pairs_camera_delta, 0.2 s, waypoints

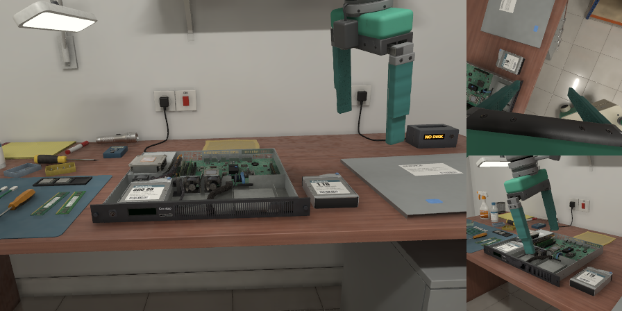R 216 -60 559, 18 86 48, 25 43 -87, 128. Camera 1126, -3 -95 -30

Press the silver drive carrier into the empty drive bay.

position x=+6 y=+14 z=+87 rotation rx=+2.8 ry=-25.1 rz=-15.4
